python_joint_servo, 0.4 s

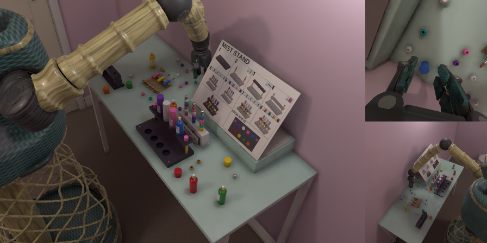R joints 118 7 29 87 -50 -38 27, 846 -37 860, 13 4 -99, -36 93 -1, 47. Torso joints 655. Base. Camera 25 -1104 1901, 39 59 -71, 83 -55 0
arm.servo_j([2.056, 0.128, 0.514, 1.522, -0.877, -0.656, 0.474])
arm.gripper.move(0.047)
torso.move(0.655)
base.move(0.000, 0.000, 0.000)

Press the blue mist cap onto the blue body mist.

arm.servo_j([1.982, 0.106, 0.511, 1.444, -0.880, -0.647, 0.457])
arm.gripper.move(0.040)
torso.move(0.656)
